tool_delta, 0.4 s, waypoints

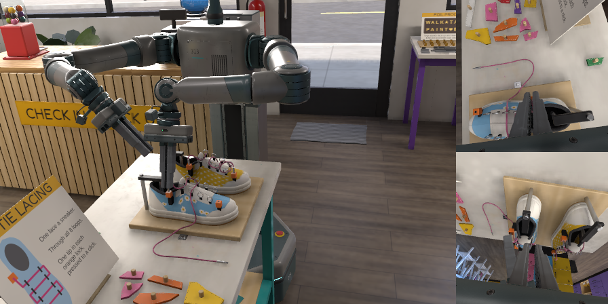R -273 544 1168, 63 75 -17, 26 0 97, 12. L -208 610 1079, -9 94 -34, -96 0 27, 5. Base. Camera 1574, -3 43 90, 100 6 0

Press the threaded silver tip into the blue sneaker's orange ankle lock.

R500499500500500500500 L497500507500499500495 B500500500
